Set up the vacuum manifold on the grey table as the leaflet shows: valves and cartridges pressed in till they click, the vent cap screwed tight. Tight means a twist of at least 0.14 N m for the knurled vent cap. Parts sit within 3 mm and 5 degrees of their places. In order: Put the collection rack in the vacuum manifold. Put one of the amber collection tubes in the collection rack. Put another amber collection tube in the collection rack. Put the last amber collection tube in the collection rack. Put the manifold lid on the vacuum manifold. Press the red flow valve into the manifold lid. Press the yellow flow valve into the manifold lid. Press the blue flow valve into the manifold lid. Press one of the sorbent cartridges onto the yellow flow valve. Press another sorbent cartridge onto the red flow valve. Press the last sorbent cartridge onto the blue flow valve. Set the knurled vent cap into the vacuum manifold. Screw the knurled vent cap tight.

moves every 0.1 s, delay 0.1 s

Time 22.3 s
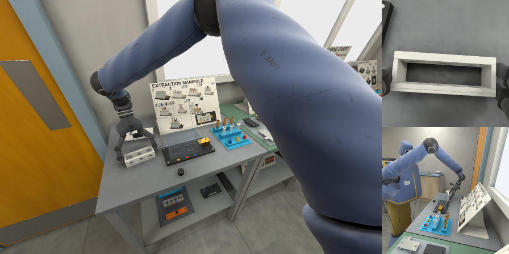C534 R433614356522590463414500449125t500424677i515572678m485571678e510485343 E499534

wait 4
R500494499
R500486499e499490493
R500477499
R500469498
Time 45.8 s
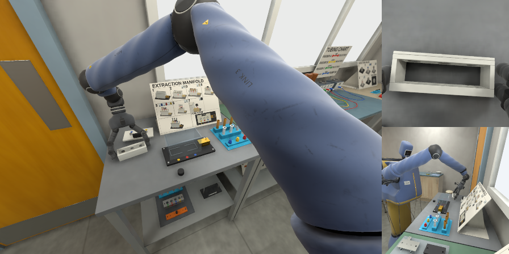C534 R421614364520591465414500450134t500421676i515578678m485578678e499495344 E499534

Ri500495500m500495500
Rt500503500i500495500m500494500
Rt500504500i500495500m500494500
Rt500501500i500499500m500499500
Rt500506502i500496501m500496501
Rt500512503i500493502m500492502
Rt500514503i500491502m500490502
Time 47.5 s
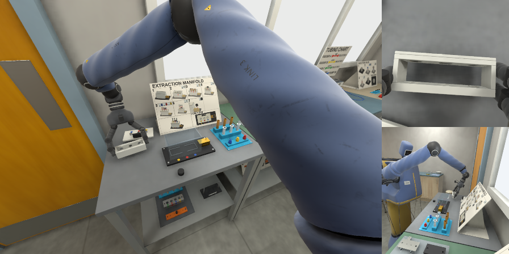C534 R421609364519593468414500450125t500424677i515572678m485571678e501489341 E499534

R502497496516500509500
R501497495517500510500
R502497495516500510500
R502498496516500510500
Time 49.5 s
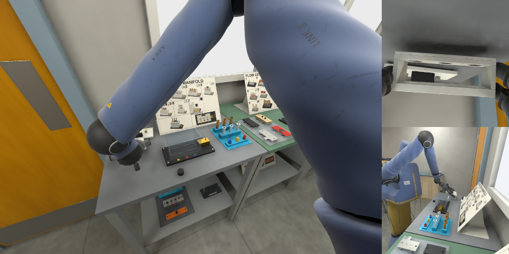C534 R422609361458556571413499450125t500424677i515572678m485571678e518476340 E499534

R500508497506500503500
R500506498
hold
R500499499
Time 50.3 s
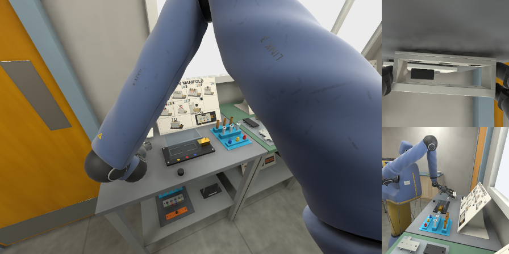C534 R423612360455545577413500450125t500424677i515572678m485571678e503479336 E499534

R500500499
R500502499
R500504498e499503502
R500505498e498504502
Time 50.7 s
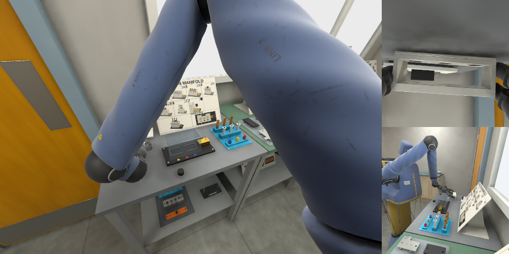C534 R423613360456545577413500450125t500424677i515572678m485572678e503480336 E499534

R499498499e504502503
R499497500
hold
hold
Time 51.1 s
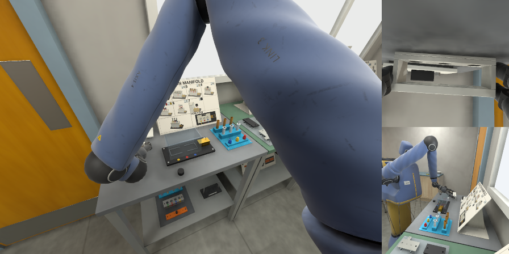C534 R423613360456545577413500450125t500424677i515572678m485572678e502480336 E499534

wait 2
Rt500510501i500491501m500490501
R500499498t500504501i500497501m500496501
Rt500499500i500501500m500501500
Rt500498500i500502500m500502500
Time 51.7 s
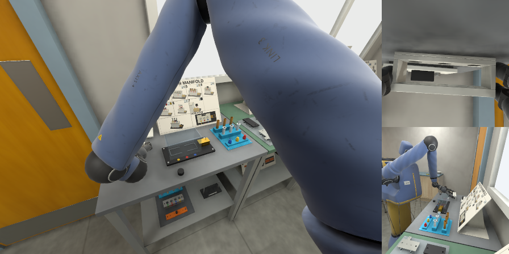C534 R423613360456545577413500450125t500423676i515572678m485572678e503480336 E499534

Rt500497500i500503500m500503500
Rt500496500i500504500m500504500
Rt500494500i500507500m500509500
Rt500497500i500506500m500507500
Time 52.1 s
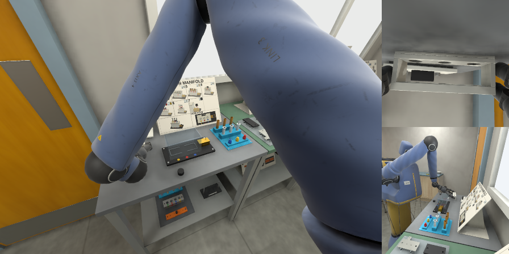C534 R423613360456545577413500450132t500420676i515575678m485575678e502480336 E499534

hold
hold
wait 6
R500498499500500499500
R500493498496500497500
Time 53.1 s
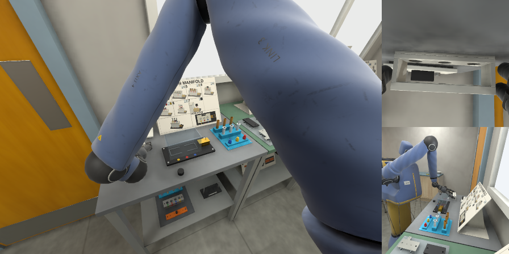C534 R423613360456545577413500450142t500417676i515581678m485582678e502480336 E499534

R500486498492500495500
R502479498488500493500
R502475497485499492500e563485509
R500475498483498491500e559488507
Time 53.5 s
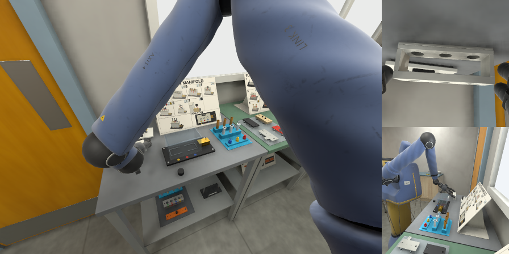C534 R423608360459556572413501451142t500417676i515581678m485582678e516476338 E499534

R499478500483498490500e550493506
R498481502483497490500e540498506
R497483503483496490500e531501505
R497484504484496490500
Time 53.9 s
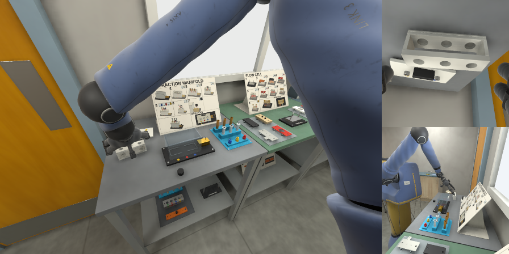C534 R423600359467576556414501448142t500417676i515581678m485582678e535471339 E499534

R497484504483497489500
R497483504483497489500
R497484504484497490500
R497487503487497492500
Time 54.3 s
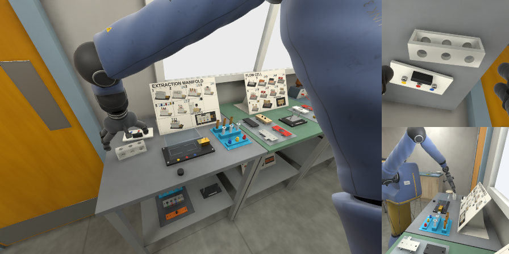C534 R423593361478591535417501444142t500417676i515581678m485582678e541471340 E499534

R497489502490498493500
R498493500494499496500
hold
hold
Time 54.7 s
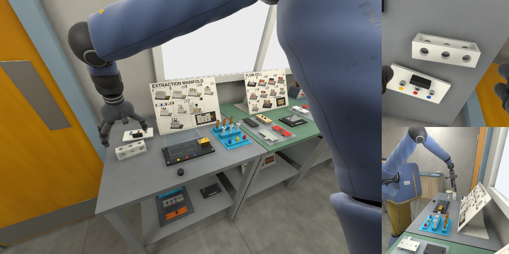C534 R422589362486597520420500441142t500417676i515581678m485582678e539471340 E499534

R499499499500500499500t500506500i500497500m500496500
R499499500499500499500t500514500i500489500m500487500
Ri500489500m500487500
R499499499499500499500i500489500m500487500
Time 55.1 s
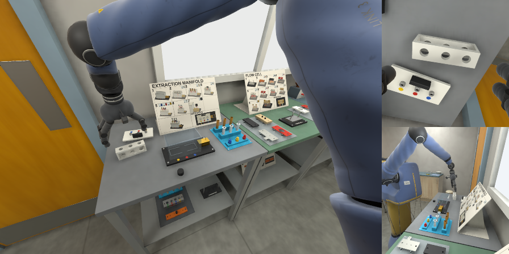C534 R422589362487597519420500441132t500423677i515577678m485577678e539471340 E499534

R499498499499500499500t500504500i500489500m500487500
R499498499499500499500t500503500i500489500m500487500
R499499500498500499500t500505500i500489500m500487500e497500499
R499500500497499498500t500507500i500489500m500487500e495500500
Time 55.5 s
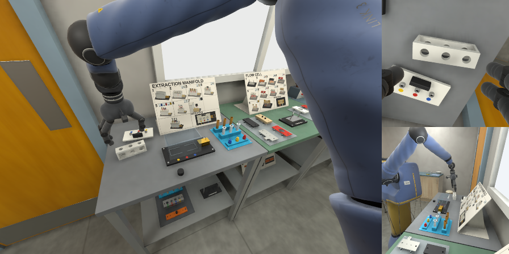C534 R422589362488598517420500441107t500432677i515563678m485561678e538471340 E499534

R499501499497499498500t500509500i500488500m500487500
R499502499497499498500t500509500i500488500m500488500
R499502499497499497500t500509500i500488500m500489500
R499501500496499497500t500509500i500488500m500495500
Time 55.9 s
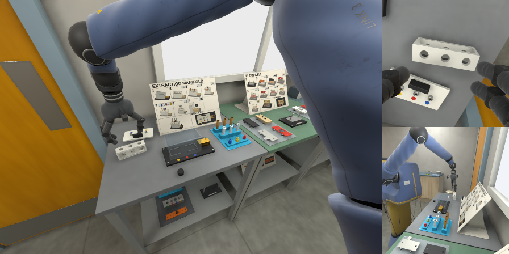C534 R422590362490599513420500440084t500441677i515550678m485546678e536472340 E499534

R498502499496499497500t500509500i500495500m500495500
R498503500495500497500t500512500i500495500
R499503500495499496500t500512500
R499503500495499496500t500502500i500496500m500497500
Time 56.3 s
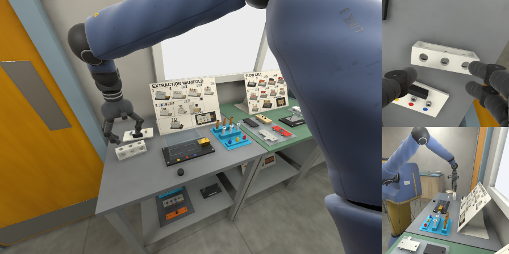C534 R422591362494600506421499439065t500452677i515540678m485539678e533473341 E499534

R499503499495499496500t500502500i500498500m500499500
R499503500495499497500t500503500i500498500m500498500
R499503500495499497500t500509499i500495499m500496500
R499503500495499497500t500501500i500499500m500499500
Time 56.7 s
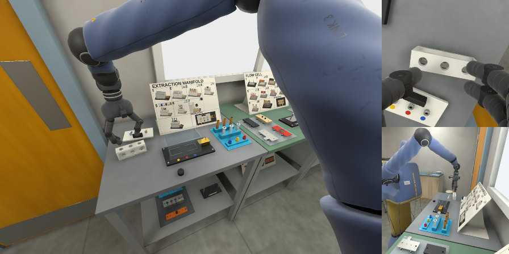C534 R422593362499600498422499437057t500458677i515537678m485537678e528475341 E499534

R499503499496499497500t500501500i500501500m500502500
R499502500497499497500t500498500i500503500
R499501499497500497500
R499501499497500497500
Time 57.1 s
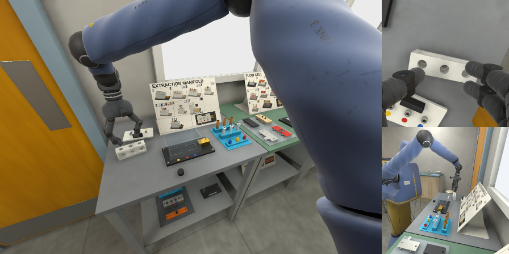C534 R422594362504600492423498436053t500461676i515537678m485537678e524476341 E499534

R499501499497499498500
R499501499
R500501500499500499500
R500500499499500499500
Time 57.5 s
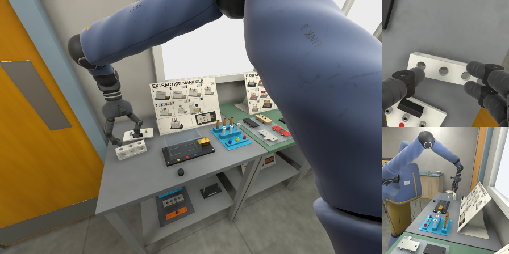C534 R422595362507599488423497436054t500461676i515538678m485538678e521477341 E499534

R499499499499500499500
R499500499
R500500499
hold
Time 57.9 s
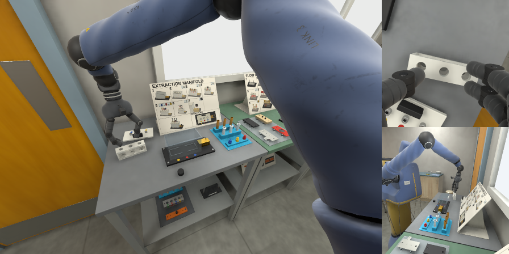C534 R422596362508599487423497436055t500461676i515538678m485538678e519478341 E499534

hold
hold
R499500499
R499502499
R500504499
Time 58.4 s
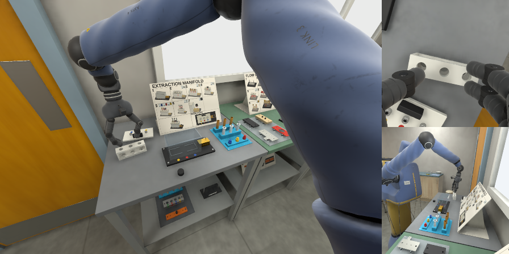C534 R422596362508599487423498436055t500461676i515538678m485538678e519478341 E499534

R500504499
R500504499
R500505498
R500505498
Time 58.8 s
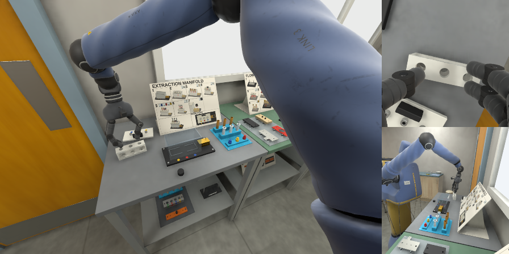C534 R422598362508599487423498436055t500461676i515538678m485538678e519479342 E499534

R500504499
R500504499
R499505499
R499505499
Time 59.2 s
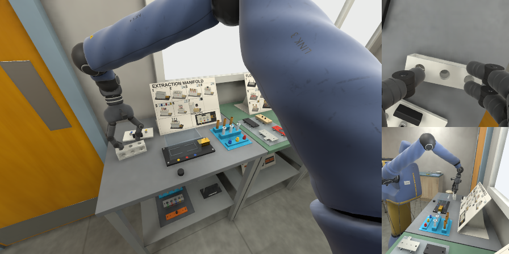C534 R422600362508599487423498436055t500461676i515538678m485538678e519480343 E499534

R500505499e497502500
R500505499e497503500
R500504499
R500504499
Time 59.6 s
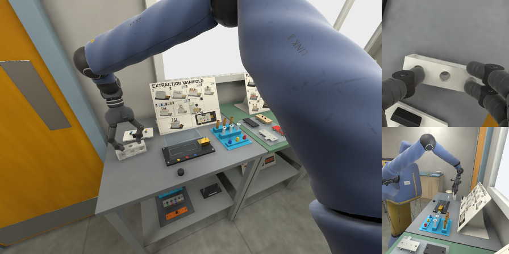C534 R422603362508599487423498436055t500461676i515538678m485538678e518481343 E499534

R500505499
R499505499
R500499499
Rm500500501
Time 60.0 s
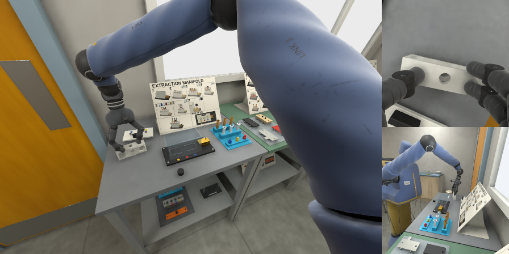C534 R422604362508599487423497436055t500460676i515538678m485538677e519482344 E499534

R499499499
hold
hold
hold
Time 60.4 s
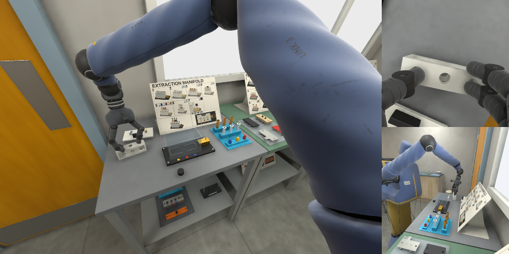C534 R422604362508599487423497436054t500460676i515538678m485537678e519482344 E499534

Ri500499500
Rt500509500i500491500
Rt500504500i500497500m500497500
Rt500504499i500498499m500496499
Rt500504499i500498499m500492499
hold
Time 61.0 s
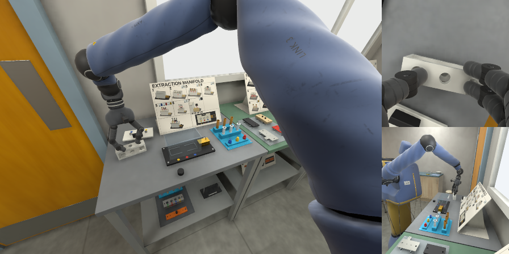C534 R422604362508599487423497436048t500464676i515533678m485537678e519482344 E499534

Ri500497500
Rt500504500i500497500m500494499
Rt500504500i500497500m500494500
R500500499t500505499i500497499m500493499
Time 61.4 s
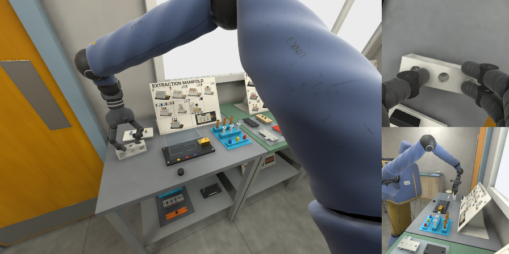C534 R422604362508599487423497436041t500468676i515530677m485533678e519482344 E499534

Rt500505499i500497500
Rt500506498m500493498
Rt500507498i500497499m500492498
Rt500508498
Ri500498499m500491498
Rt500509498i500498500m500490498
Rt500510497i500498500m500489498
hold
R500498499t500511497i500498500m500488498
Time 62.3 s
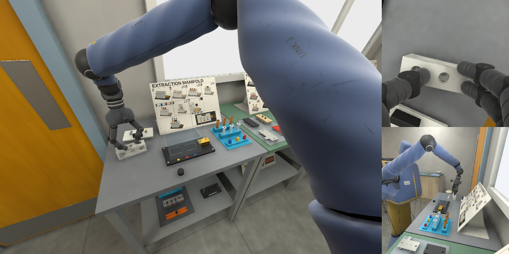C534 R422604362508599487423497436037t500468676i515524676m485533678e519482344 E499534

R500494499t500512496i500498499m500487497
R499489498t500512496i500497499
R499484498t500512496m500485496
R503475499t500513496i500498500m500484496
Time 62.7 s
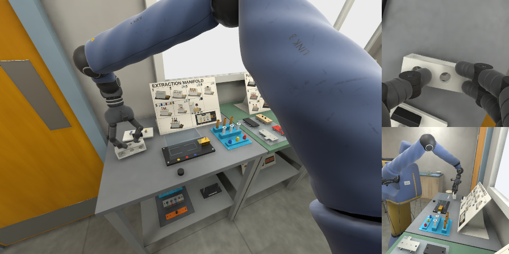C534 R422601362508599487423497436035t500470675i515522675m485535679e519481343 E499534

R508463500500501500500i500498500m500483496
R517456500499502500500t500514495i500498499
R528457500499503499500e525475486
R536461500500503499500e532475487
